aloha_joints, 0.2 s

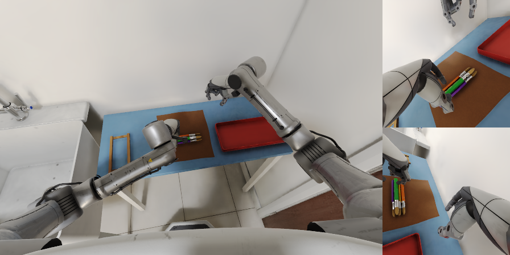R joints 33 27 -29 96 48 -72 -11, 670 -143 153, 0 0 -100, 63 78 0, 29, tips 13 19 134, 16 82 135, 7 47 80, -11 43 71. L joints 21 23 -57 107 2 -72 63, 536 35 63, -3 -12 -99, -99 13 1, 16, tips 16 -28 122, 17 -73 123, 7 -48 76, -11 -43 69. Torso joints 828. Base. Head -3 56. Camera 127 -4 755, 56 -3 -83, -5 -100 0
[0.360, 0.406, -0.993, 1.866, 0.026, -1.258, 1.096, 0.16, 0.016, -0.028, 0.122, 0.017, -0.073, 0.123, 0.007, -0.048, 0.076, -0.011, -0.043, 0.069, 0.568, 0.477, -0.499, 1.677, 0.841, -1.264, -0.189, 0.28, 0.013, 0.019, 0.134, 0.016, 0.082, 0.135, 0.007, 0.047, 0.080, -0.011, 0.043, 0.071, 0.828, 0.000, 0.000, 0.000, -0.055, 0.976]

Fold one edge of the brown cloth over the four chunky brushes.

[0.405, 0.493, -1.056, 1.933, 0.116, -1.199, 0.923, 0.17, 0.016, -0.027, 0.122, 0.018, -0.074, 0.123, 0.007, -0.047, 0.080, -0.011, -0.043, 0.071, 0.568, 0.477, -0.499, 1.678, 0.841, -1.264, -0.188, 0.29, 0.013, 0.019, 0.134, 0.016, 0.082, 0.135, 0.007, 0.047, 0.081, -0.011, 0.043, 0.071, 0.828, 0.000, 0.000, 0.000, -0.052, 0.975]
